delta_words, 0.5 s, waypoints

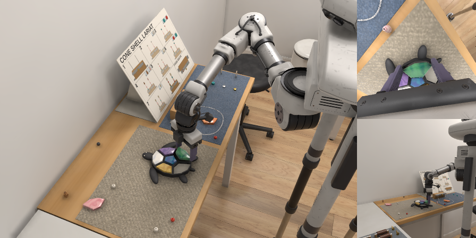R 28 997 855, 0 100 0, 61 0 -79, 68. Base. Camera 1040, 0 70 71, 100 0 0

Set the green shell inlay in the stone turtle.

R left 1 down 10 tipaway 0 close 10 B500500500
